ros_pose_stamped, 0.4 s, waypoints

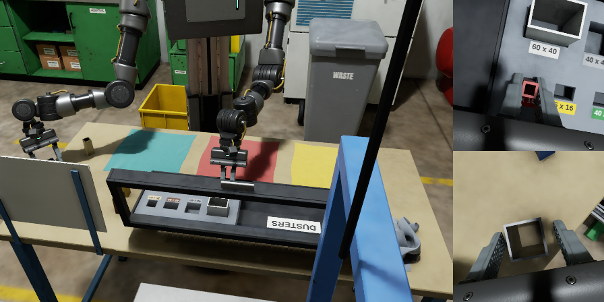R 359 -637 49, 36 21 -91, 50 -87 0, 63. L 619 -61 75, 39 -15 -91, -35 -93 0, 15. Base. Camera 1502 -243 884, -79 16 -60, 20 98 0
right_pose: {position: {x: 0.3590, y: -0.6372, z: 0.0486}, orientation: {x: -0.944, y: -0.250, z: -0.207, w: 0.054}}
right_gripper: {position: 0.0625}
left_pose: {position: {x: 0.6191, y: -0.0605, z: 0.0754}, orientation: {x: 0.961, y: -0.176, z: 0.210, w: 0.040}}
left_gripper: {position: 0.0154}
base: {forward: 0.0000, left: 0.0000, turn_left: 0.000}

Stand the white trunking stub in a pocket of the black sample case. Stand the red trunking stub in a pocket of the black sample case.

right_pose: {position: {x: 0.3589, y: -0.6371, z: 0.0489}, orientation: {x: -0.944, y: -0.250, z: -0.207, w: 0.054}}
left_pose: {position: {x: 0.6188, y: -0.0603, z: 0.0673}, orientation: {x: 0.961, y: -0.176, z: 0.210, w: 0.040}}
left_gripper: {position: 0.0116}
base: {forward: 0.0001, left: 0.0000, turn_left: 0.000}
